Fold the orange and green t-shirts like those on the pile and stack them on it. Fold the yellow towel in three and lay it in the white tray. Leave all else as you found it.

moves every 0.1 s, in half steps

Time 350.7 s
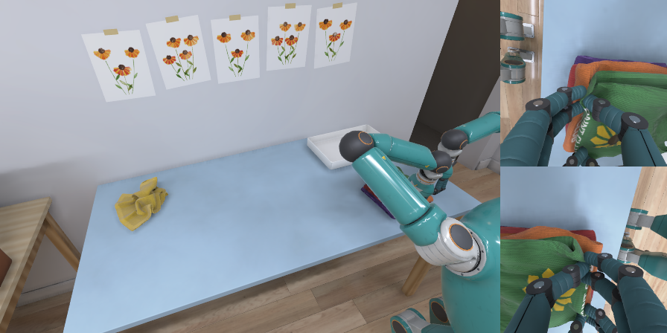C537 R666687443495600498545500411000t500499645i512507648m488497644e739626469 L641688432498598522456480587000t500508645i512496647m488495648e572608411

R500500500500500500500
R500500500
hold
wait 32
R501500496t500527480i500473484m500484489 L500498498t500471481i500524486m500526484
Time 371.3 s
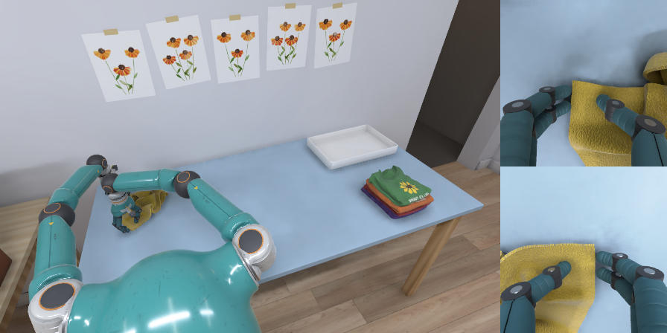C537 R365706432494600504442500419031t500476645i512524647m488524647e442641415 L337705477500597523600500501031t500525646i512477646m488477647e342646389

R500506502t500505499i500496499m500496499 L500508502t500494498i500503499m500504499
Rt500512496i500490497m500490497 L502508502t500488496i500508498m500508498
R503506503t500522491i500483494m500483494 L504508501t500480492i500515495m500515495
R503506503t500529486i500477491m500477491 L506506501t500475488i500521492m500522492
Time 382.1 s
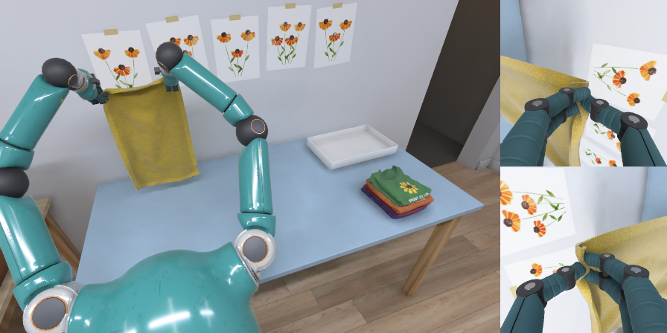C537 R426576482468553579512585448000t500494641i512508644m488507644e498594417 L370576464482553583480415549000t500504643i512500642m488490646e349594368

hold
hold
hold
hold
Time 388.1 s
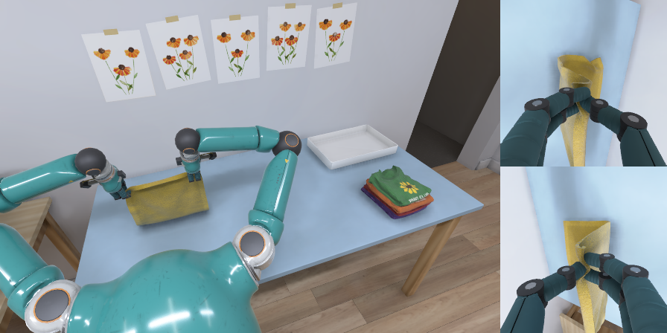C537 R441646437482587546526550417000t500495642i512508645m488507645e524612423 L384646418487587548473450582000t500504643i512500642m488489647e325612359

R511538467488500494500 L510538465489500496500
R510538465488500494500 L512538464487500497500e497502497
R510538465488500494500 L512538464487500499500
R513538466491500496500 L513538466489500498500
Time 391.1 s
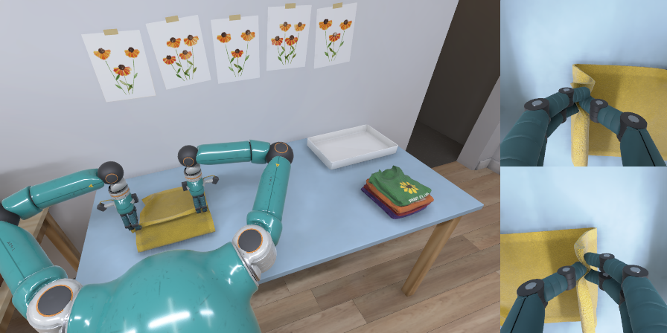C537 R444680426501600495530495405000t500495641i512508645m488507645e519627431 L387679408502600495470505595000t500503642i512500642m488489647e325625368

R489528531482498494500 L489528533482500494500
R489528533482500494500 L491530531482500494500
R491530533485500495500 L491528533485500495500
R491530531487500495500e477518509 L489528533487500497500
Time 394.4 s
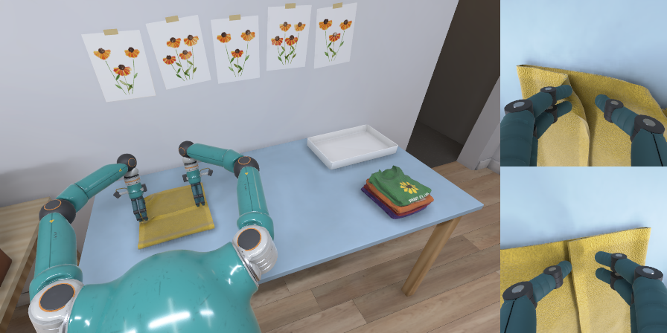C537 R434701457512593464528462412029t500476646i512522646m488522646e490643437 L377700438511593464471537588028t500523645i512478647m488478647e344643390

R490484529515500505500 L491486531515500505500
R489482533516500507500 L489482533515500505500
R488474540520500506500 L486474538518500506500
R485470544522500507500t500499499i500502500m500501500 L485470544522500507500t500502500i500498500m500498500
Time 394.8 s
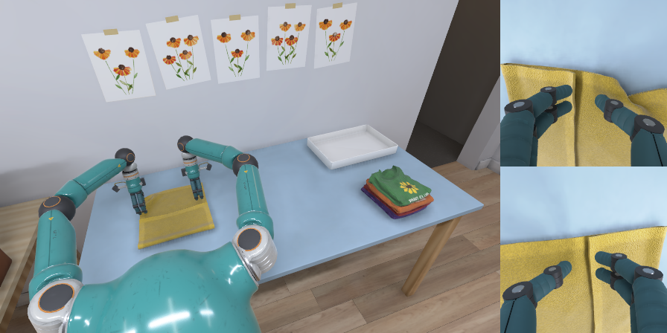C537 R432697465508597476529475408029t500476646i512522646m488522646e489640436 L374696446507597476470525592028t500523645i512478647m488478647e345640390

R484472549522500507500 L485472551522500507500
R486476555522500507500t500499500m500501500 L482476555522500507500
R484484555522500507500 L480482558522500507500
R484492555520500508500 L480484558522500507500
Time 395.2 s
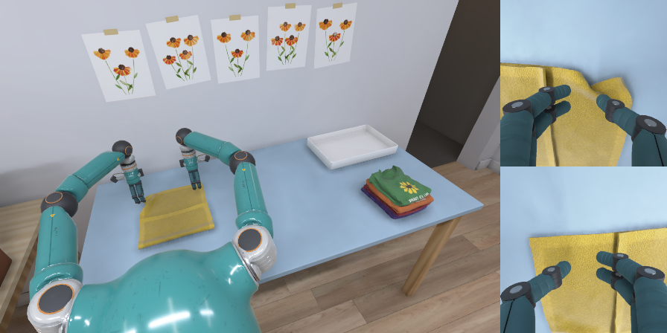C537 R429692477503600493530492405031t500475645i512524646m488523646e486637436 L370691459502600493469508595032t500525646i512476647m488476647e349636391

R485498551518500506500 L484490555518500506500
R484504547515500503500 L484498549513500505500
R487512540509500502500 L487504540511500504500
R490518529 L491508531511500504500
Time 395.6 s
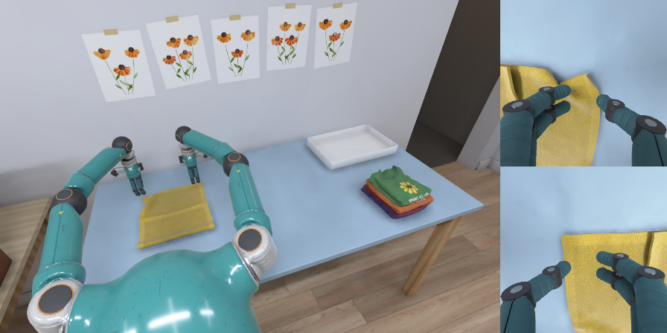C537 R425693487500600503530503405031t500475646i512524646m488524646e480638435 L367690470499600504469496595032t500525646i512476647m488476647e355637394

R492518520 L494510520
R495514515 L496510511
hold
hold
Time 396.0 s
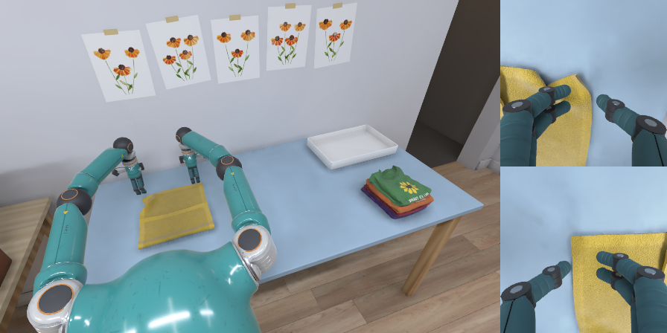C537 R424695491499600503531503405031t500475646i512524646m488524646e475641434 L366692473497600506469493595032t500525646i512476647m488476647e357638395

R500500500
hold
hold
hold
R501500496 L501500496 B502500500
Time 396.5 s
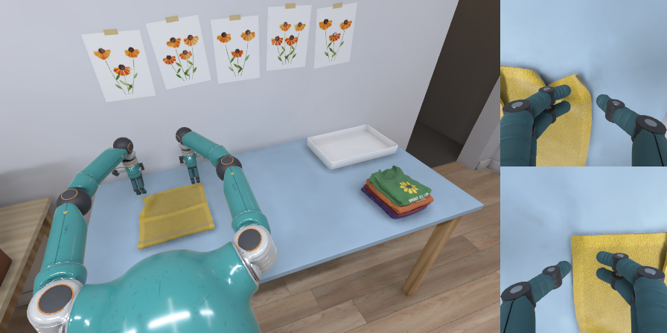C537 R424695491499600503530503405031t500475646i512524646m488524646e475641434 L366691472497600507469493595032t500525646i512476647m488476647e357638395

R503500487e520488506 L501500487 B505500500
R504502483e527488508 L502500483 B509500499
R504500481 L504500481 B511500499
R504500481 L506500480 B512500499
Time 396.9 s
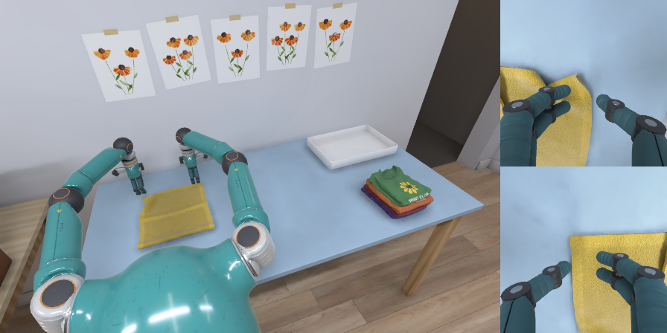C537 R424696491500600503530503405031t500475646i512524646m488524646e480639438 L366691473497600507470493595032t500525646i512476647m488476647e350637396

R504498483 L506500480 B510500499
R503500487 L503500485 B507500499
R502500491 L502500491 B504500500
hold
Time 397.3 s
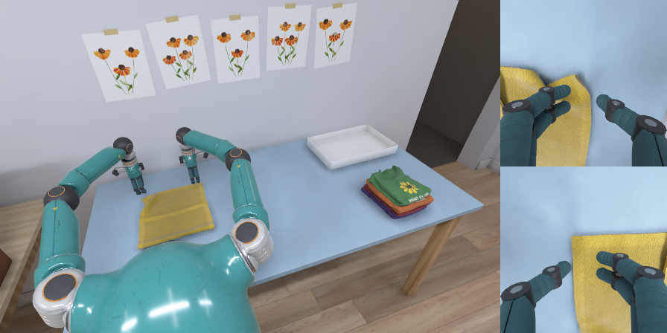C537 R424696491499600503530503405031t500475646i512524646m488524646e483638442 L366692473497600507470493595032t500525646i512476647m488476647e346637398

hold
hold
R500502502 L502502500500494500500
R499504504498500500500 L504506501498486498500
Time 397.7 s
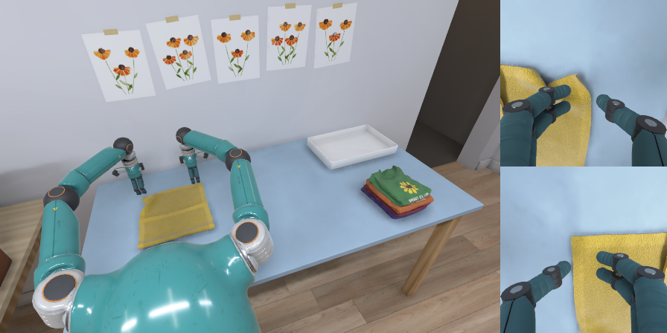C537 R424696491499600503530503405031t500475646i512524646m488524646e483638442 L366692473497600506466493594032t500525646i512476647m488476647e346637398

R499506504498500498500 L507508503495478497500
R499508504496500499500 L507510505495472497500
R499510506496500499500 L507510505495468497500
R499510506 L509512502495468495500
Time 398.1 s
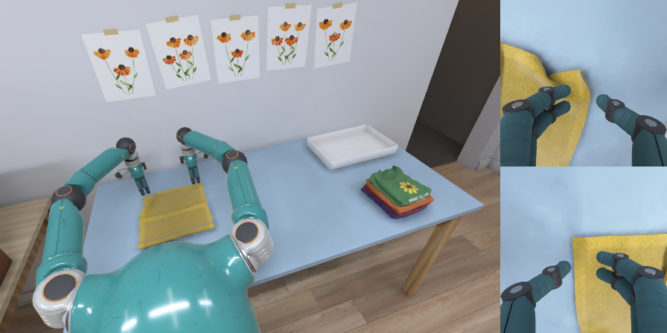C537 R424698492500600500530500405031t500475646i512524646m488524646e479640442 L368694473499600502447498585032t500525646i512476647m488476647e350638400

R499508506498498498500 L507512503495470495500
R499508504496498499500 L507510503495470497500
R499510504496500499500 L504510501495468497500
R500510502 L502512502495470497500
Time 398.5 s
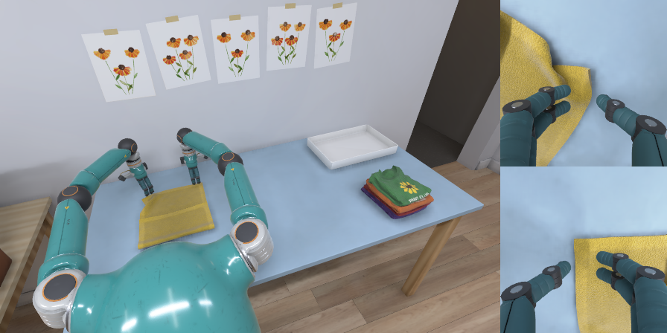C537 R424700493501600497531497405031t500475646i512524646m488524646e476642441 L369697474502600498428502570032t500525646i512476647m488476647e353640401

R500510502498500498500 L500514502497476497500
R500512502 L502516500498484498500
R498518500 L500520500498492498500
R500518500500500500500 L500522500
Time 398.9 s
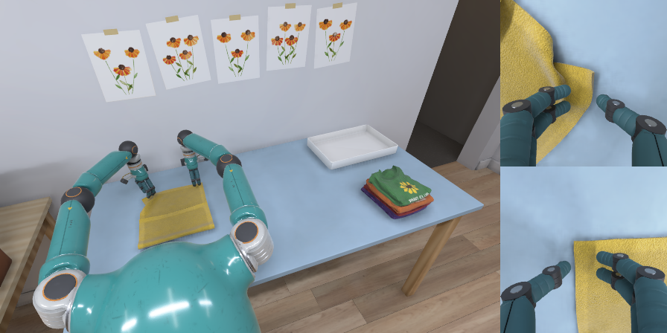C537 R424703493501600496531496405031t500475646i512524646m488524646e474644441 L369700474504600497422505562032t500525646i512476647m488476647e354642402

R500516500 L500520500
R500512500 L500514500
hold
hold
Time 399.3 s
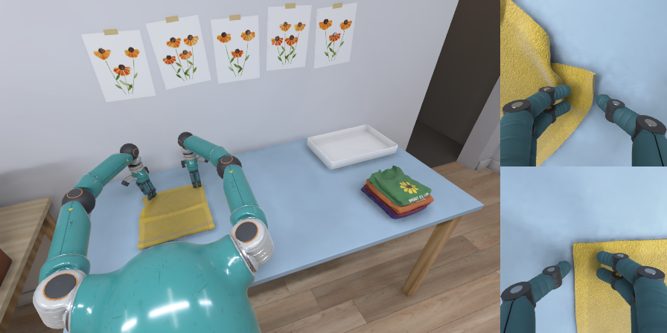C537 R424705493501600496531496405031t500475646i512524646m488524646e474645441 L369703474504600497422505562032t500525646i512476647m488476647e354644402

L500500500
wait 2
R500502500 L500504500
R500506500 L500506500
R500508500 L500506500
R500506500 L500506500
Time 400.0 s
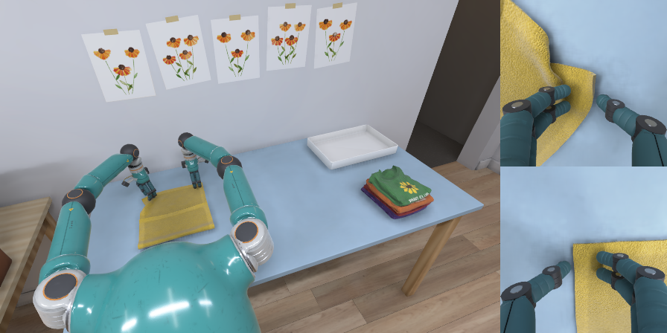C537 R424706493501600496531496405031t500475646i512524646m488524646e474645441 L369704474504600497422505562032t500525646i512476647m488476647e354644402

R500506500 L500506500
R500506500 L500506500
R500506500 L500506500
R500508500t500502500i500498500m500498500 L500506500m500501500
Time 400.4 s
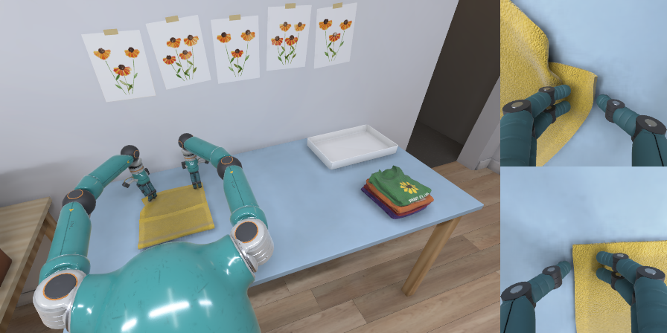C537 R424706493501600496531496405031t500475646i512524646m488523646e474646441 L369705474504600497422505562032t500525646i512476647m488476647e354645402

Rt500506498i500496499m500497499 L502506500t500494499i500504499m500505499
R502508498t500513496i500491498m500491498 L502506500t500497500i500503500m500504500
R502506498t500522491i500483495m500483495 L502504500t500493498i500505499m500506498
R500506500t500528485i500476491m500476491 L502504500t500481493i500515496m500515495
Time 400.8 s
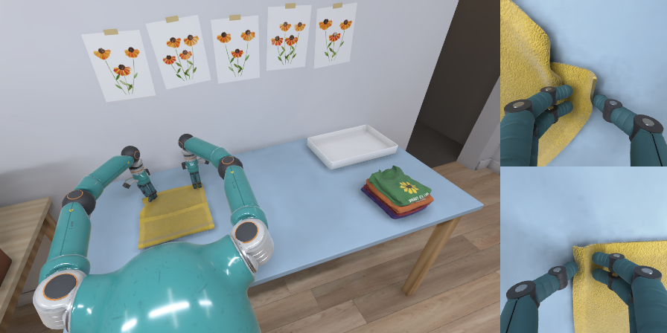C537 R424707493501600496531496405010t500488641i512515644m488515644e475646441 L370706473504600497422505562024t500521645i512479646m488480646e353645402

R500506498t500522488i500480492m500480492 L502506500t500470485i500524491m500524490
R501504496t500514494i500487496m500486495 L502504498t500473485i500524490m500523490
R502504498t500511496i500489497m500489497 L502502498t500484492i500516494m500516494
R502506498t500514493i500487495m500486495 L502504498t500488495i500512496m500512496
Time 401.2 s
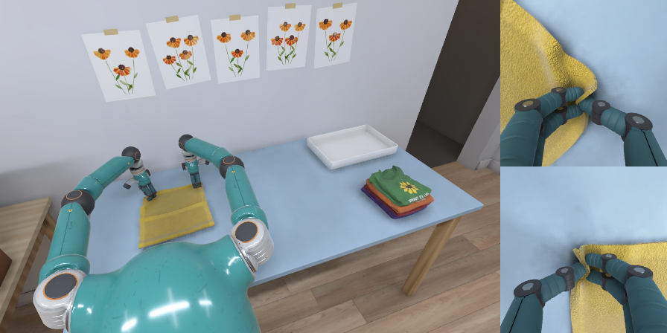C537 R424707492501600496531496405000t500494640i512509643m488509643e476646441 L370706473504600497422505562000t500504639i512492642m488493642e353645402

R501508496t500514493i500487495 L504504499t500489495i500511496m500511496
R503508495t500517491i500485493m500484493 L504506499t500487494i500513495m500512495
Rt500519489i500483492m500483492 L503506497t500488494i500512495m500512495
R503508497t500520489m500482492 L503506497t500485492i500515494m500514494
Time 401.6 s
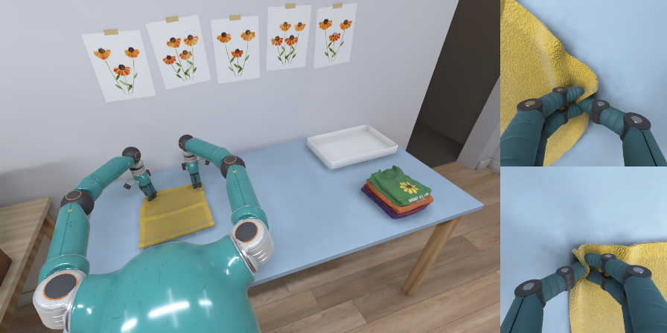C537 R424707492501600496531496405000t500494640i512508643m488509644e477646442 L371706472503600497422504562000t500504640i512493643m488494643e352645402

R503508495t500521488i500482492m500481491 Lt500481489i500518492m500517492
L503508497500500500500t500480488i500518491m500518491
Rt500521487i500481491m500480490 Lt500479487i500519491m500518491
L502506500i500519490
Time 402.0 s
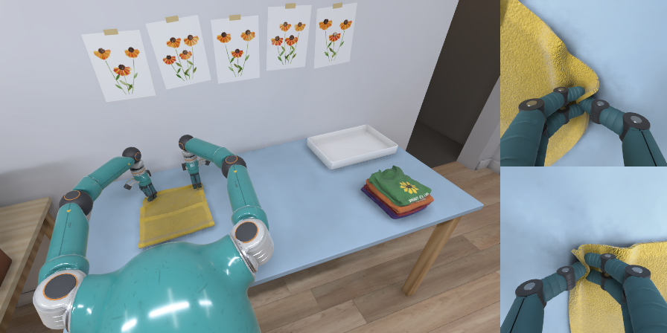C537 R425707491501600496531496405000t500495641i512508644m488509644e478646442 L371706472503600498422504562000t500504640i512494644m488495643e352645401

Lm500518490
hold
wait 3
R503500495498500498500 L501500496498504498500
R504492489495500497500 L500492492498510498500
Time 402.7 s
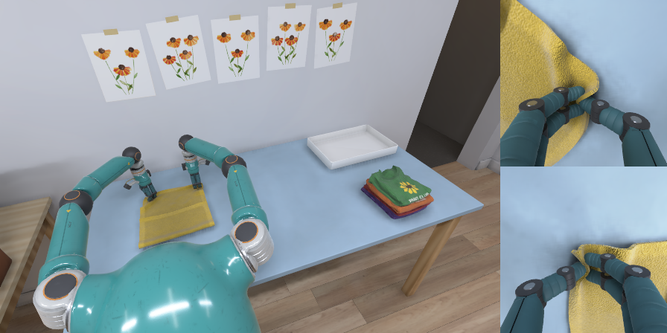C537 R425707490502600495530495405000t500495641i512508644m488509644e478646442 L372706471504600496423505564000t500504641i512493644m488495643e352645401

R506480482493500497500t500522487 L501480485495516497500
R509470477494500499500i500481490 L503468477495518497500t500479486
R510466473496500499500 L504464474497518497500m500518490
R508466473t500522486i500480490 L502466473497520497500
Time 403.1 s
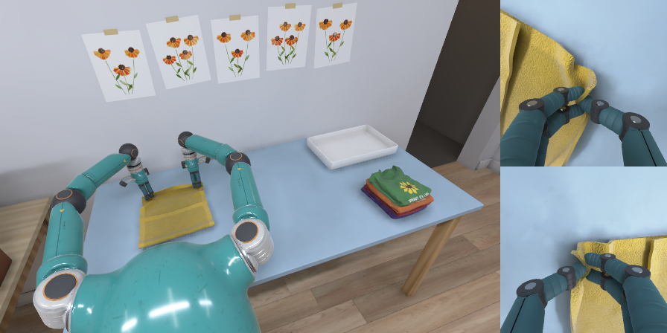C537 R427700485503600492530491405000t500495641i512509644m488509644e482643442 L372699466505600493432509573000t500503641i512493644m488495643e348642399

R508468473498500498500m500479489 L504470470498518498500
R508470473 L505470470498516498500
R510470471 L505470470498516498500
R510470471498500500500 L507470468498516500500
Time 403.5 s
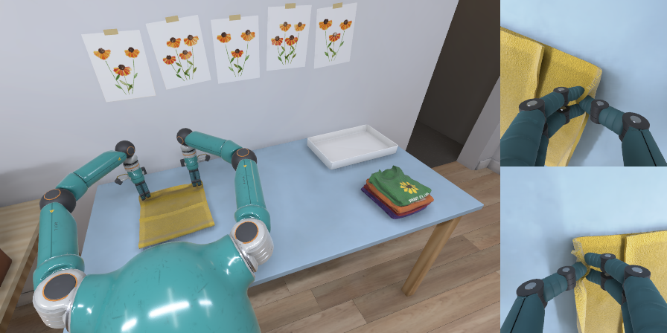C537 R429694479503600491530490405000t500495641i512509644m488509644e488639443 L373693460505599491442510581000t500503641i512493644m488495643e343638396

R510470471 L507472468500514500500
R509472469502500500500 L507472468502514500500
R509472469504500501500 L509472467504512501500
R510472471505500503500e534472494 L509472467505512503500
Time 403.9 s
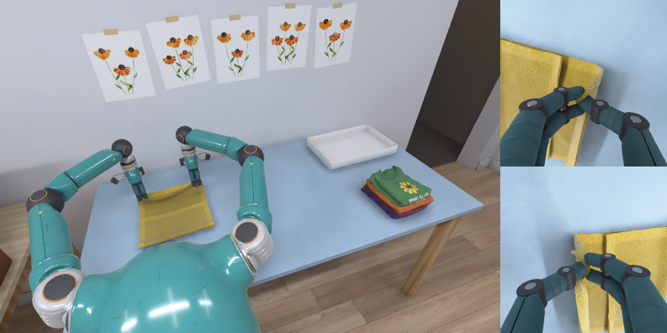C537 R431687472502600493530492405000t500495641i512509644m488509644e495636442 L375686452503600493451507587000t500503641i512494644m488495643e338634392

R510472471505500503500e530476495 L509474467505510503500
R511474469506500501500e528484496 L509474467507510503500
R513480466506500501500e532488495 L510478465507512503500
R512484464507500503500e533482492 L512484462507512503500
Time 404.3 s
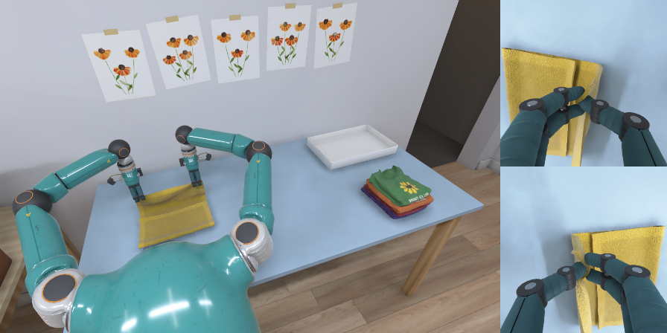C537 R433682466501600497530497405000t500495641i512509644m488509644e502631441 L377682446501600498457502590000t500503640i512494644m488495643e333631387

R512494462509498504500e537486492 L512494460509508502500
R513504460511498504500e537496494 L512504460511506504500
R512512460513498503500 L512512460512506506500i500519490
R512520462513498503500 L512518462511504504500
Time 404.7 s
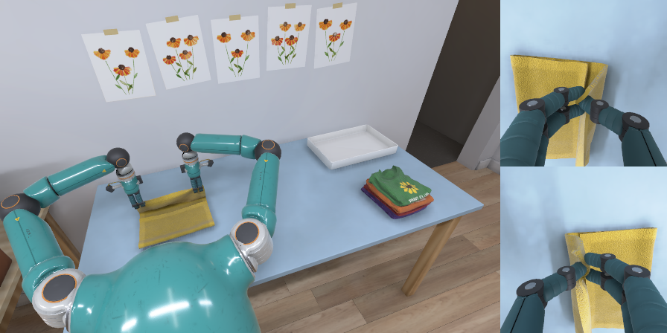C537 R436683457498600507532508406000t500495641i512508644m488509644e510629440 L380682436497600507463492593000t500503640i512494644m488495643e328629382

R512526464511498504500 L510526465511502504500
R510524465511498504500 L511526467511504504500
R511526467511498504500 L511526467509504504500
R511526467509498504500 L510526465509502504500
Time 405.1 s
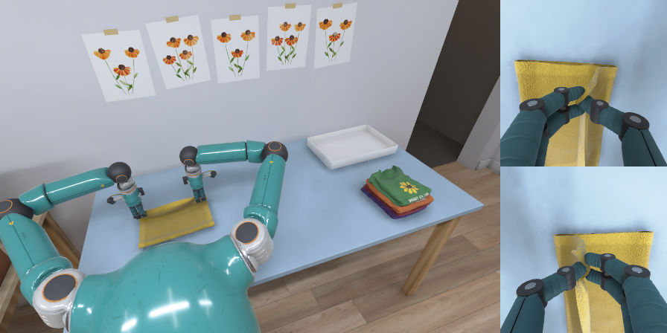C537 R438689449495599516533517407000t500495641i512508644m488509644e515631439 L382688429495599516465483592000t500503640i512494644m488495643e324630378

R511526467509498504500 L510526465509502502500
R510524465509498502500 L510524465509502502500m500519490e491502490
R512524464509500502500 L511524467509500504500e494496493
R513526466509500502500 L511524467509500504500t500479486
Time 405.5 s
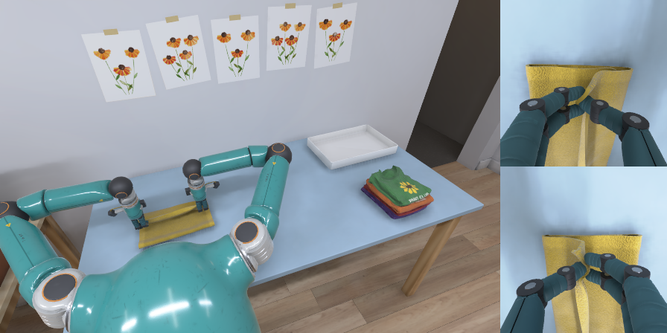C537 R441694442493597523533524409000t500495641i512508644m488509644e519632438 L384694422492597523467475591000t500503640i512494644m488495644e322631376

R511526467509500502500 L511524467509500502500i500519489
R509526467509500502500 L510526465509500502500
R508526465507500503500 L510526465507500503500
R511526467507500503500e498502500 L511526469507500503500
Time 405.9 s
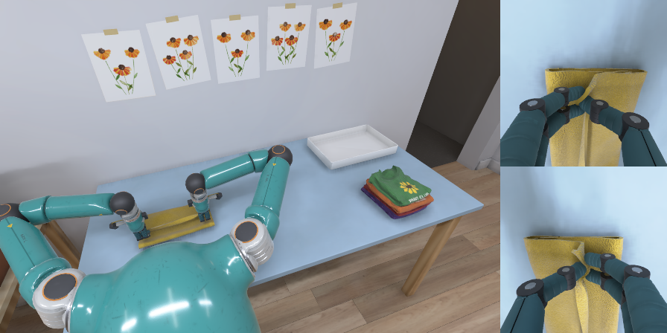C537 R443700434491595529532530410000t500495641i512508644m488509644e519634438 L387699414490595529467469589000t500503640i512494644m488495644e321633376

R509522475507500503500e496502501 L511522475506500501500
R504514483505500503500 L506514480504500501500
R502508489 L502508489
hold
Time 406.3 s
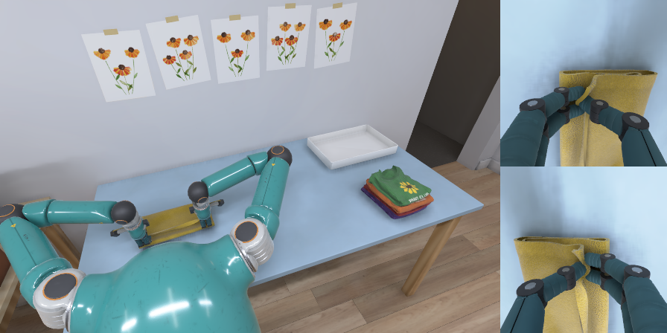C537 R444703431489594532532534411000t500495641i512508644m488509644e519635438 L388702411490594532467466588000t500503640i512494644m488495644e322635377

hold
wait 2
R500498500502500500500t500518489i500484492m500483492 L500498500500502500500t500483490i500516492m500515492
Rt500500498i500500498m500499498 L500496500t500501499i500499498m500498499
R502496500500500498500t500478504i500519502m500518502 L500496500t500524504i500479502m500478502
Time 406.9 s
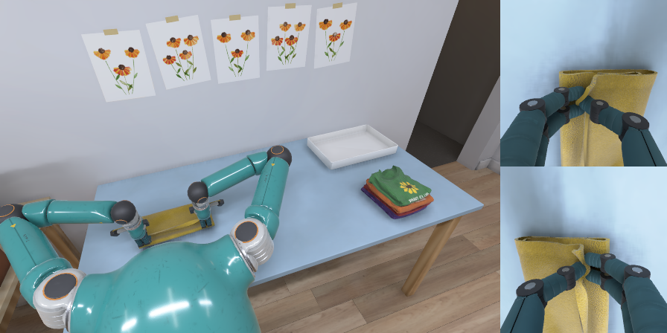C537 R444703431490594533532534412000t500495641i512508644m488509644e519635438 L388702411490594532468466589000t500503640i512494644m488495644e322635377

R502494498498500498500t500471504i500525502m500525502 L500496500498500500500t500532505i500473502m500471503
R500494498496500499500t500472504i500524502m500524502 L502494498496500499500t500530504i500474502m500473502
R500494498496500499500t500486501i500513501m500513501 L502494498496500499500t500515501i500487501m500486501
R500494498493500497500t500496500i500505500m500505500 L502494498493500497500t500504500m500495500
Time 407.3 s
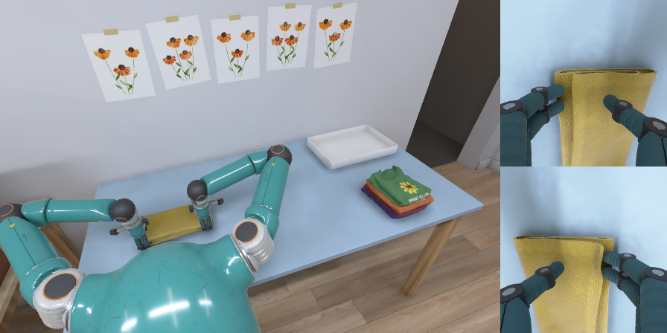C537 R444701431491595530532532411051t500465645i512533646m488533646e519634438 L388700411490595530468468589052t500535645i512466646m488466646e322634377

R499494496491500498500i500501500m500501500 L502494498491500498500
R499496496491500498500 L502494500491500498500
R500496498491500496500 L502494500491500498500
R498494498491500496500 L502494500491500496500
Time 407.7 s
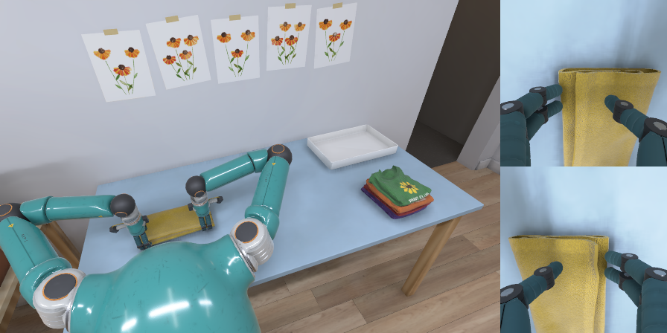C537 R444700430493597524533525409052t500465645i512534646m488534647e519633438 L388699410492597524467475591052t500535645i512466647m488466646e322633377

R496494499491500498500 L500496502491500496500
R496498501494500499500 L501498504493500497500
R497500503496500499500 L501500504496500499500
R497504503498500498500 L501504506
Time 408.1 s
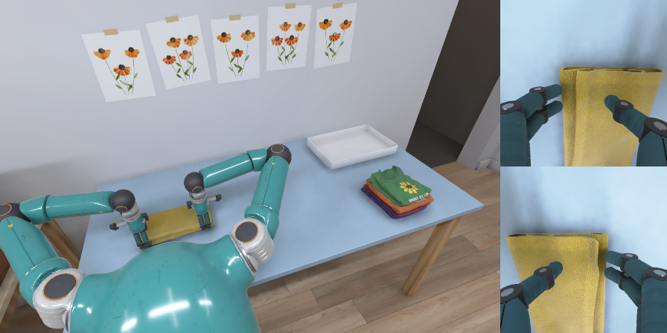C537 R443700430494598519533520408052t500465645i512534646m488534647e518633438 L389699411494598518467481592052t500535645i512466647m488466646e322633377

R494506501 L501506506
R494510501 L501510504
R494514501 L500516502
R496518499 L502518502
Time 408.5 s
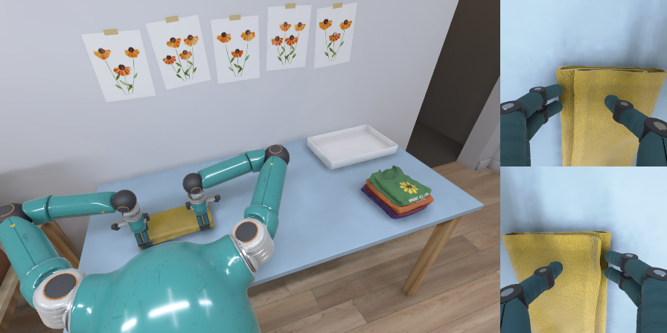C537 R442701430495598519533519408052t500465645i512534646m488534647e517635439 L389700411494598518467481592052t500535645i512466647m488466646e322635378

R495518497 L504516501
L502510502
hold
R500500500
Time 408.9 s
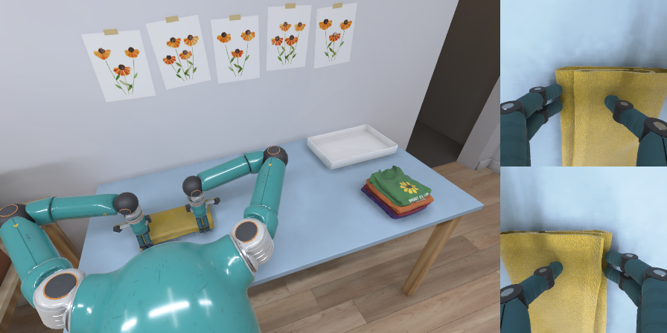C537 R441704430494598519533519408052t500465645i512534646m488534647e516636440 L389703412494598518467481592052t500535645i512466647m488465646e322636379

hold
hold
R501502496498500500500 L501502496
R503504493 L503502493498500498500
R503506493498500498500 L504504491e504494501
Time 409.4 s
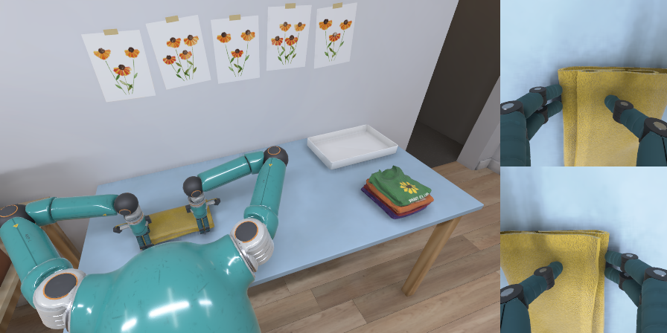C537 R441705429494598518533518408052t500465645i512534646m488534647e516636440 L390704411495598517467482593052t500535645i512466647m488466646e322636379

R503506493 L503504493498500498500
L501502496
R500500498
R500500498498500500500
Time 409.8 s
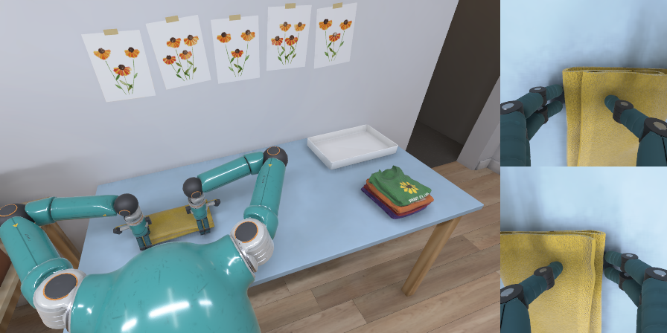C537 R442705428495598517534518407052t500465645i512534646m488534647e515637440 L390704410495598517467483593052t500535645i512466647m488466646e322636378

hold
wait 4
R500502502 L500502500
R500506502 L500504500
R500506500 L500506500
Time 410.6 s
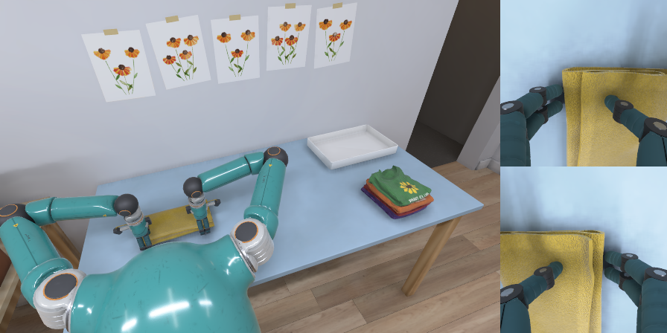C537 R442705428495599516534517407052t500465645i512534646m488534646e516637440 L390704410495598517467483593052t500535645i512466647m488466646e322636378

R500508502 L500506502
L500506502
R498506502i500500501
hold
